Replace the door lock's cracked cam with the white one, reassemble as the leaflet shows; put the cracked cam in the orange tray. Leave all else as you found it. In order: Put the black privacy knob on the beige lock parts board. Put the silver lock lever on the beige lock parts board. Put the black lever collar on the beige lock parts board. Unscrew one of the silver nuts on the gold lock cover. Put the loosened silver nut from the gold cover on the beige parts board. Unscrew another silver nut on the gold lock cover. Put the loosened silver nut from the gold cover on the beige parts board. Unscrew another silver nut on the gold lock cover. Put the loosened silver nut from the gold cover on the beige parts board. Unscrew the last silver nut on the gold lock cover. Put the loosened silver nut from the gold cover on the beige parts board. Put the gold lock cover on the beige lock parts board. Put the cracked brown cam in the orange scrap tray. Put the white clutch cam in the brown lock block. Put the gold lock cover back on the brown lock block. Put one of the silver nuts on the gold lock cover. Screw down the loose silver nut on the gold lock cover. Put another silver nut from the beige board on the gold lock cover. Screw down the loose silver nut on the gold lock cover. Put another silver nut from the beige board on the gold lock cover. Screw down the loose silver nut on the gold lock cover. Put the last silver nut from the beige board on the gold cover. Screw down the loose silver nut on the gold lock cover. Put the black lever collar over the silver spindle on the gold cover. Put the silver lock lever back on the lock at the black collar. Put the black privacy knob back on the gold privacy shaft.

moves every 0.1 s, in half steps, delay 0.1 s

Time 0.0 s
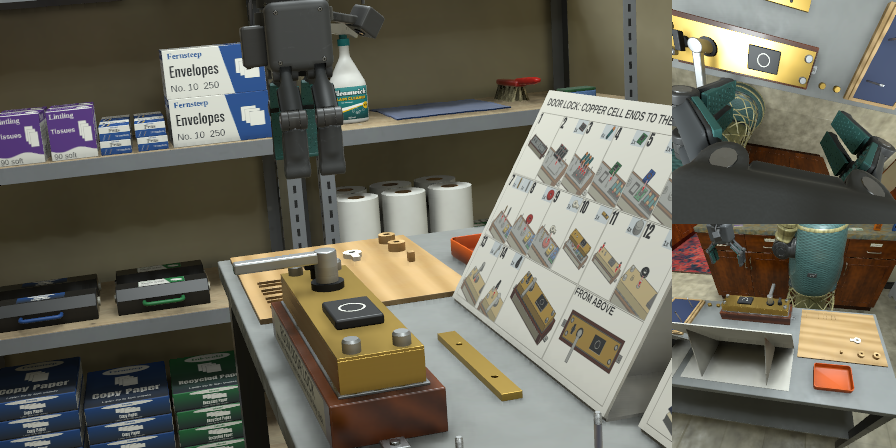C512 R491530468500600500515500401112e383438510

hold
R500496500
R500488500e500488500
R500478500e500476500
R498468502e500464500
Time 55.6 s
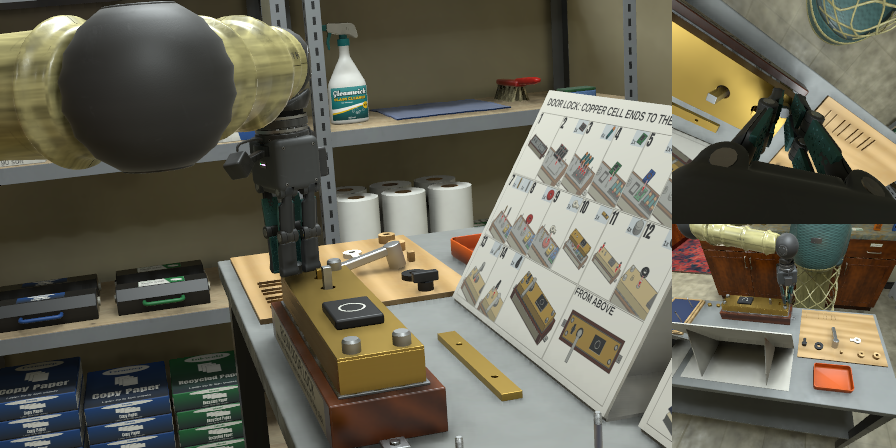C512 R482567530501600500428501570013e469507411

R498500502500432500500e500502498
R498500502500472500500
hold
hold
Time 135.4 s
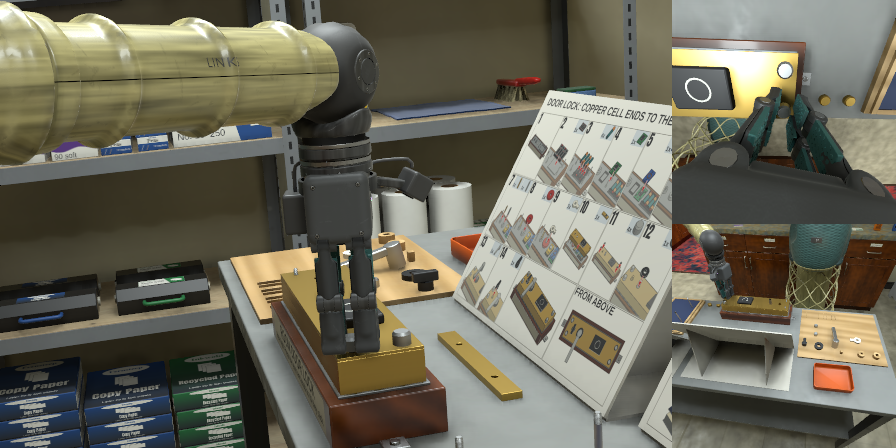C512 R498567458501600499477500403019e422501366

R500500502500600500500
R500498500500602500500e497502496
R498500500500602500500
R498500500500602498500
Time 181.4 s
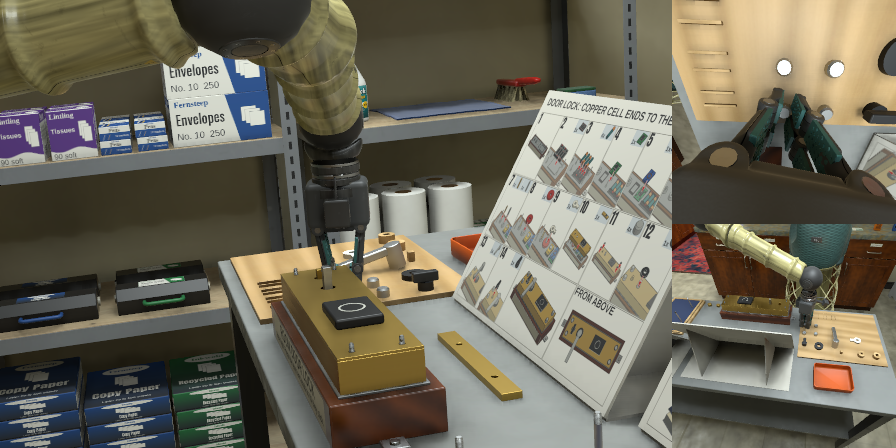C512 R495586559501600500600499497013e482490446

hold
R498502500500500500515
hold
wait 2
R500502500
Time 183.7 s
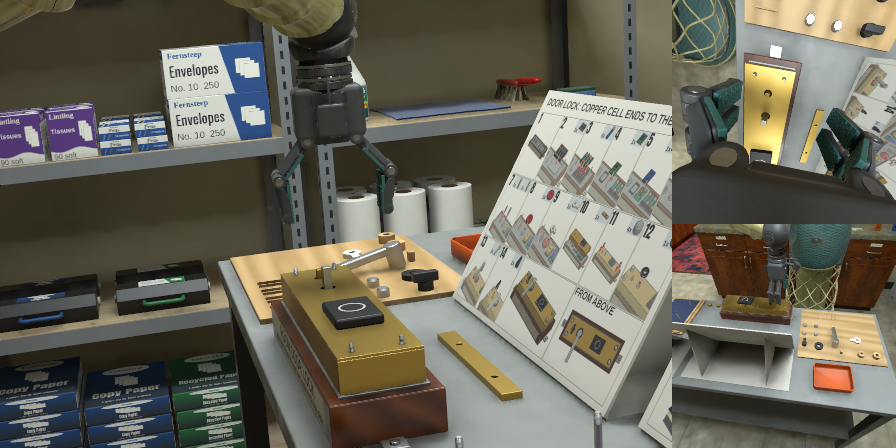C512 R496551521501600501599499512102e461476406

R503494394498488500500e442516416
R502514402498488500500e445524424
R501534419498490502500e455530438
R501556445e473532460
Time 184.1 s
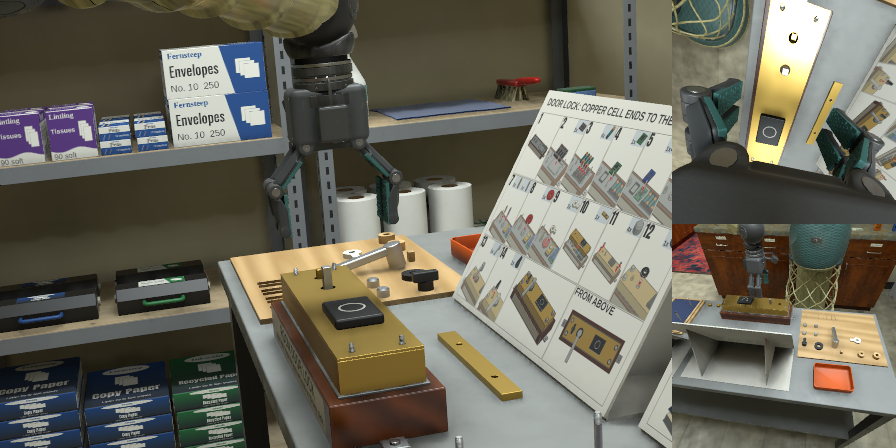C512 R496555498501600500598499521102e449481390

R501572471498498500500e493534483
R501578492
R498572500
R498552502
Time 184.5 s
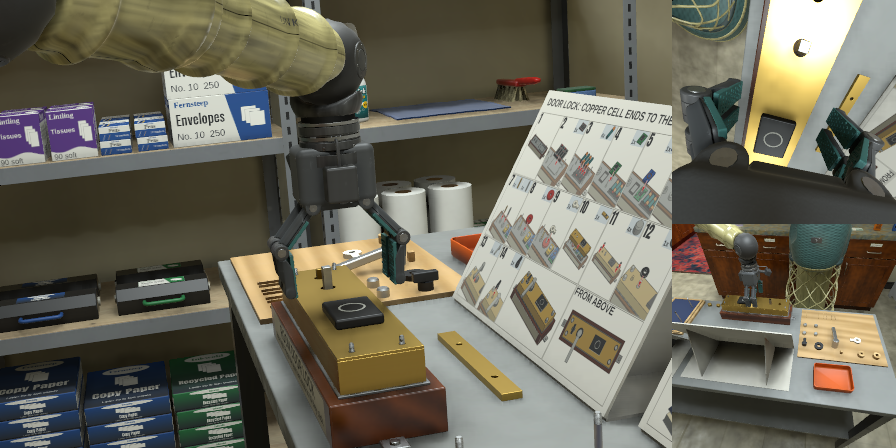C512 R496570496500600500598500522102e449487388

R498534500
R498520500
R498510500
R500504502
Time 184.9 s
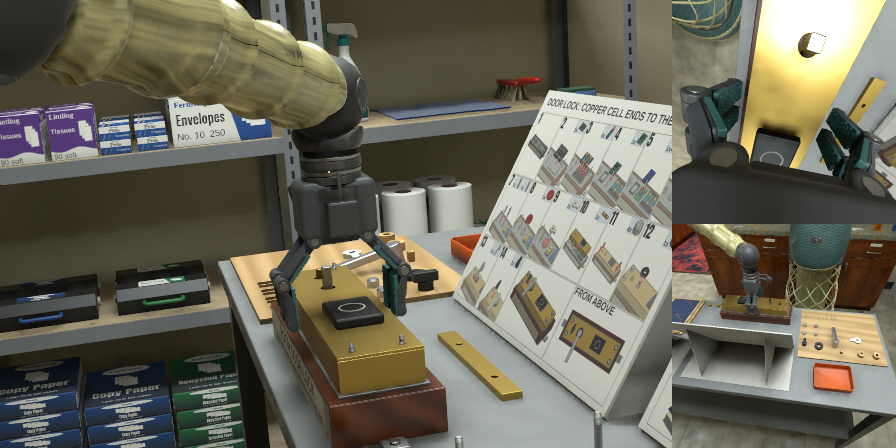C512 R496575496501600500598500522102e450489389

R500500502502500500460
R500500502500498500460
R500500500500500500460
R500500500500500500460
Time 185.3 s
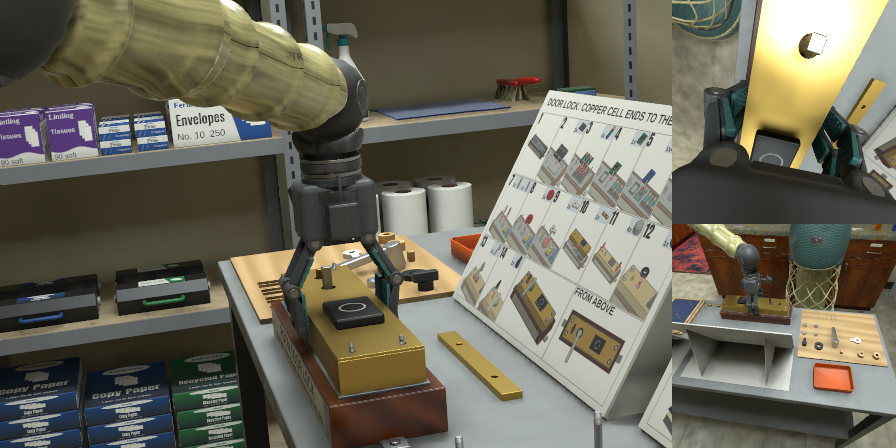C512 R496575496500600500598500522082e450489389

R500500500500500500490
R500500500500500500490
R500500502500500500490
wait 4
R500494500e497506494
R500488500
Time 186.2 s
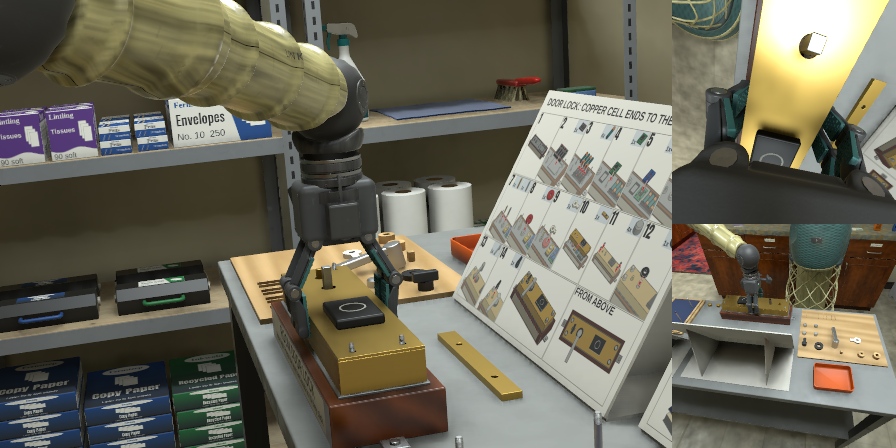C512 R496575496500600500598500522082e450490388

R500480502
R500470502
R498458502
R498448502
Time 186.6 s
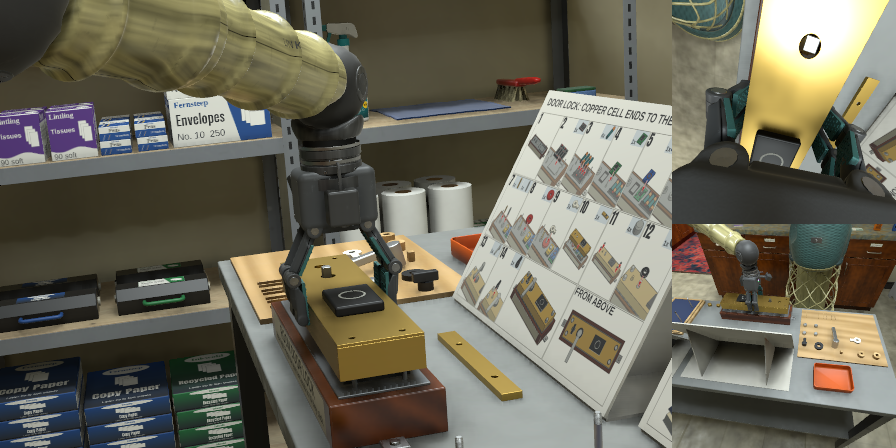C512 R496568496501600500598499522082e449487388

R500428502e491476497
R500412502e489474496
R499410504
R496420515
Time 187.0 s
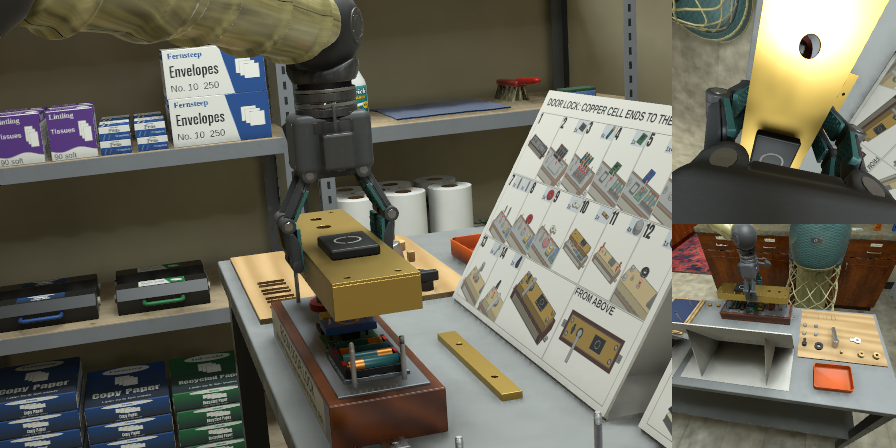C512 R496553496501600500598499522082e446481387

R488434540
R481450570e532468543
R475470591e547474563
R470486602e553474576
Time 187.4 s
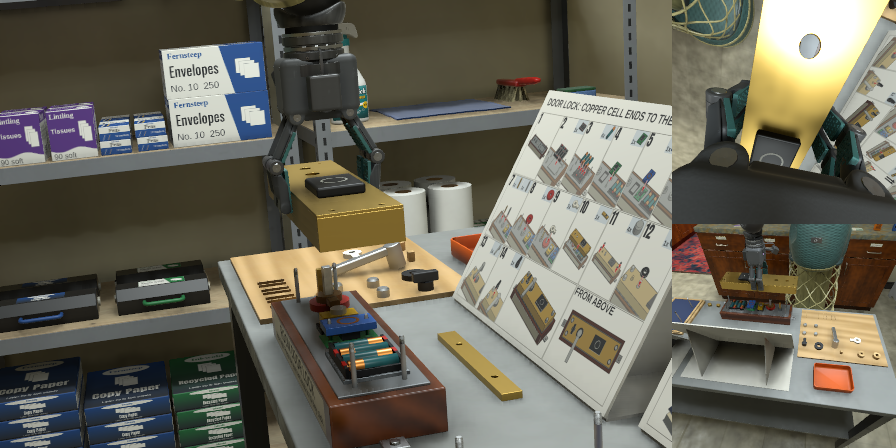C512 R491542512501600500598500522082e453474396

R469498606e554476582
R469506608e553478585
R469512606e552486591
R469518605e550492593
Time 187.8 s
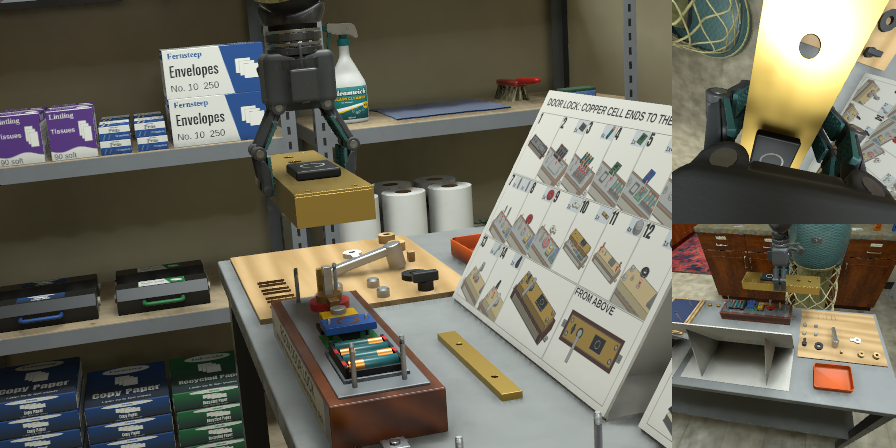C512 R486544532500600499598500522082e465470415

R471524604e546496596
R471526604e543498598
R468530603e539502601
R470534600e537508599
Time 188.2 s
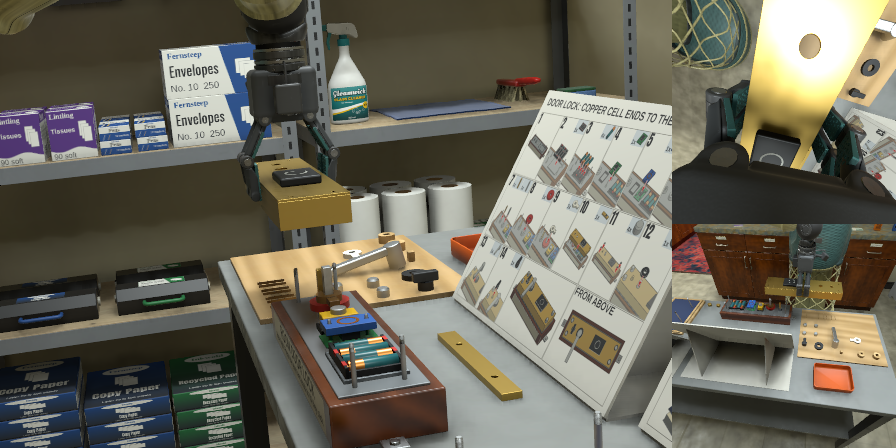C512 R479550555500600499598500522082e474469437

R472540598e533514600
R472546598e529518603
R475552593e525524599
R474558589e522530594
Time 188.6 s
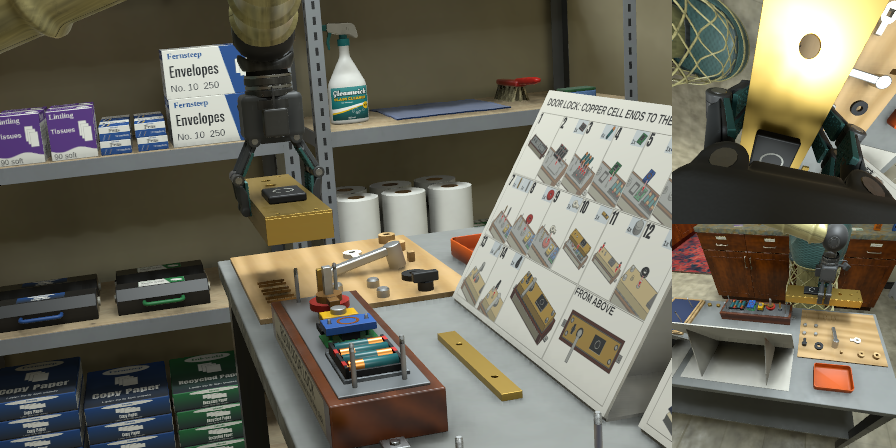C512 R474560576500600499598500522082e481473460

R477570579e519540588
R481578568e515542579
R487578545e511542555
R494570523e509542531
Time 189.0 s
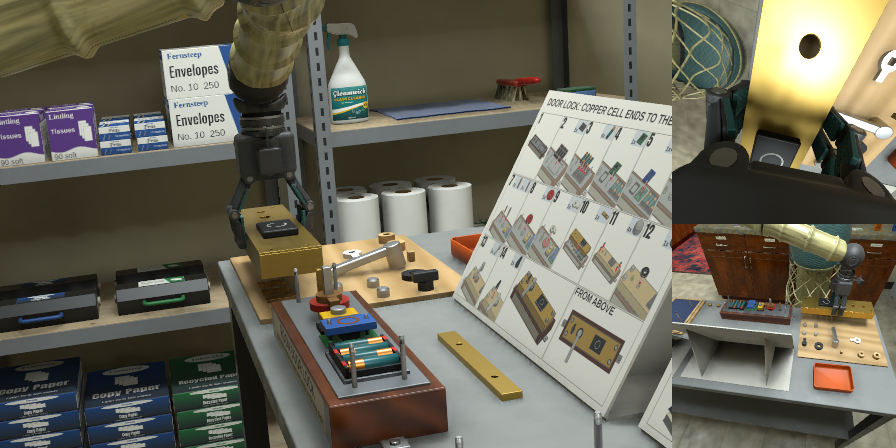C512 R470576591500600499598500522082e485482477

R499552506
R500534500
R502518500
R500510500
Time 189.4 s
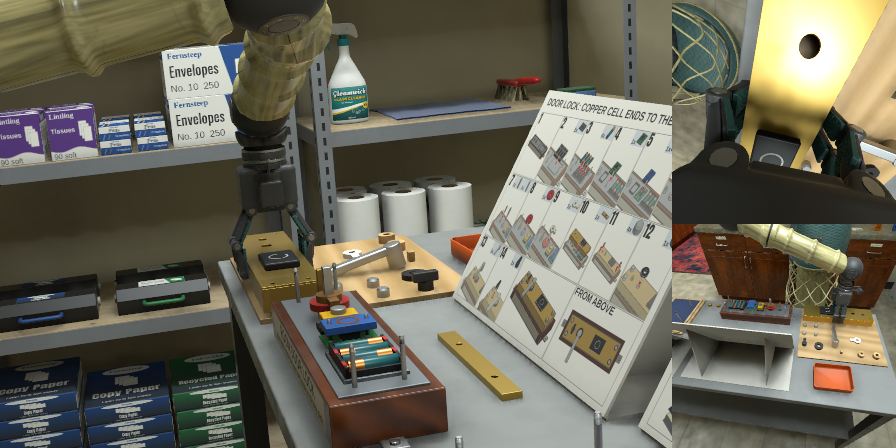C512 R469585592500600500597499522082e485486480

hold
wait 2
R500502498500500500520
hold
hold
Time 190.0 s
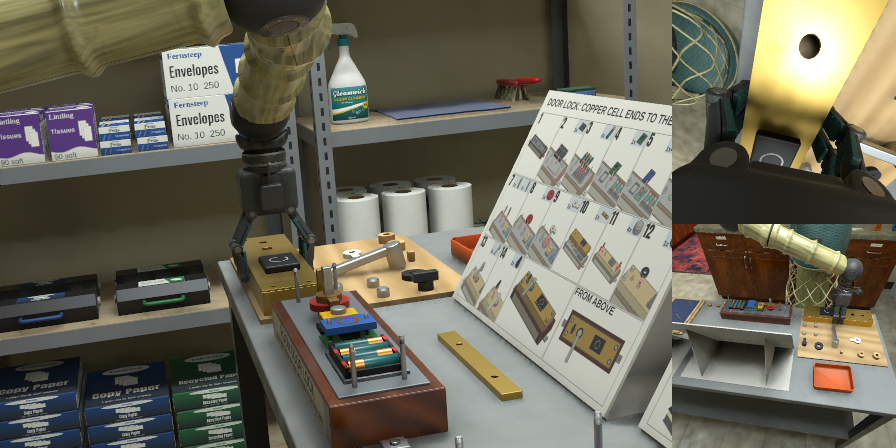C512 R469585592501600500597499522088e486487480

hold
R500498502
R500486502
R500470500e497484494
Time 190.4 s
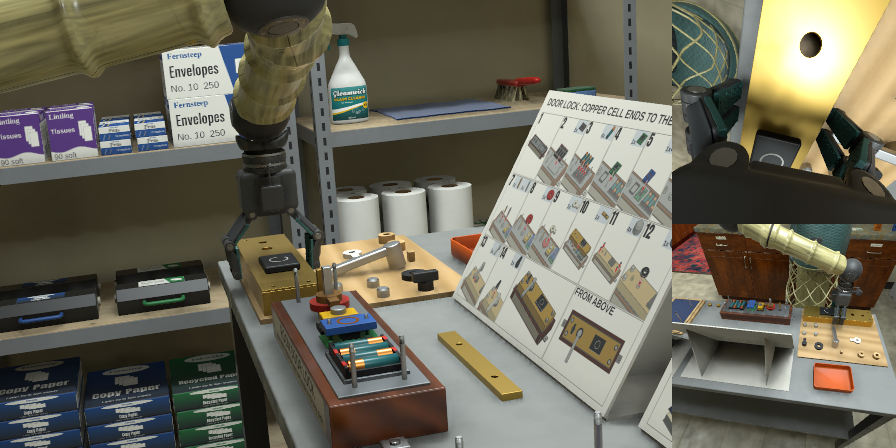C512 R469585592500600500597500522102e485486480

R500444498e494472491
R500420498e491458485
R502412489e490454473
R508418472500500500460e489456457
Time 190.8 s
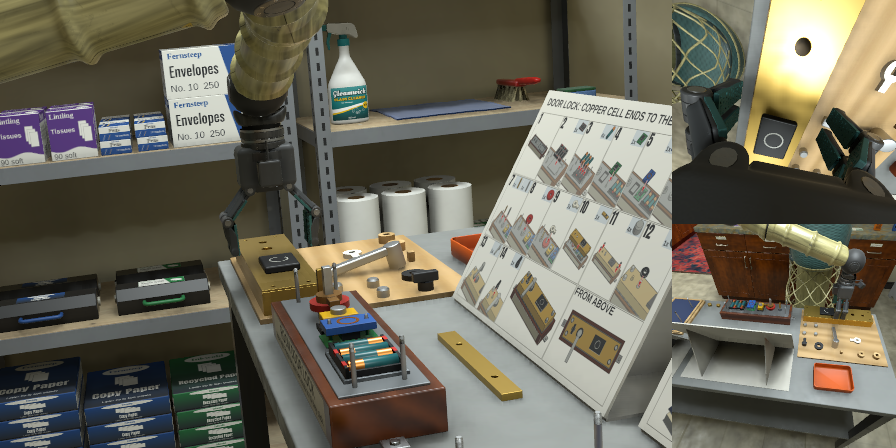C512 R470569590501600500598499522102e484478476

R517428444500500500460e487462433
R525438419500500500460e485470407
R527452406500500500464e481478398
R530464400e478488394
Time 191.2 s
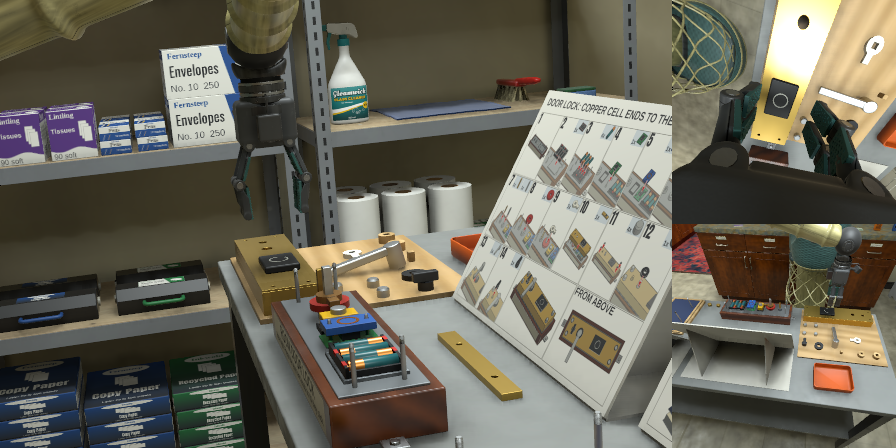C512 R474555575501600501598498522062e480471457

R531476395e474494395
R531484395e471498395
R531490394e467502396
R531496392e465512396
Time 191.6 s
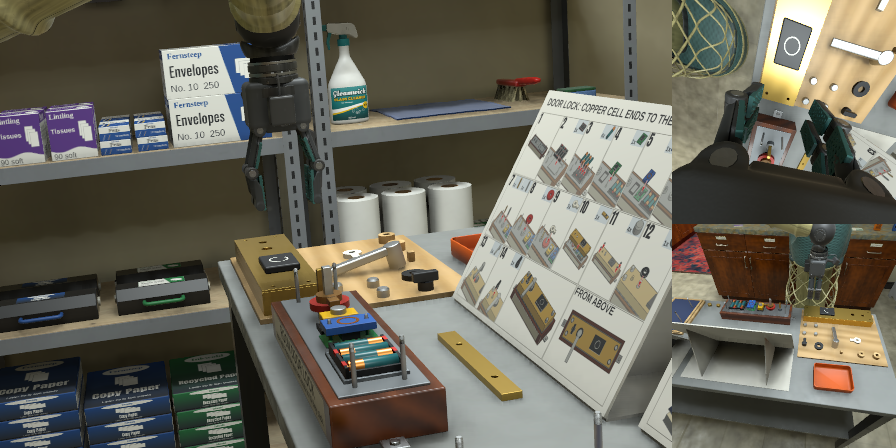C512 R480552555501600501597499522045e474471434

R533502393e461516399
R533512393e460522405
R531522395e457522410
R530530400e458528418
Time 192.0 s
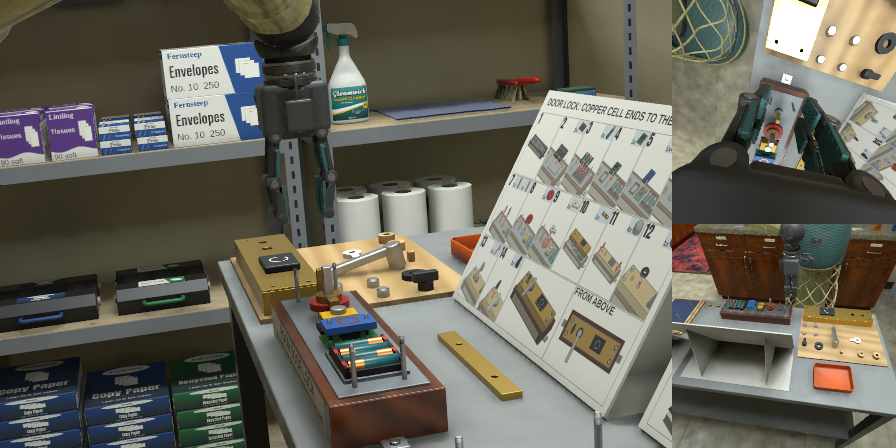C512 R487553532501600501598499522043e464475412

R524544415498500500500e467536435
R519554434
R512550462
R504534485
